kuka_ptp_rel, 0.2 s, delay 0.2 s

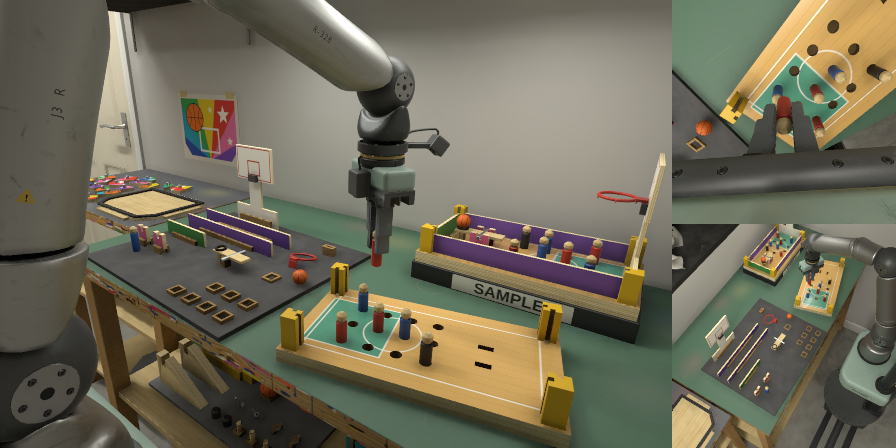R joints -1 10 -17 108 4 63 14, 464 -111 989, 0 0 -100, -52 -85 0, 15. Torso joints 427. Base. Camera -36 -403 1221, 76 56 -33, 60 -80 1

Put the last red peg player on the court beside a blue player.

PTP_REL {A1 3.32, A2 3.85, A3 -0.64, A4 -1.80, A5 1.70, A6 -1.74, A7 -4.54}
GRIP(0.0)
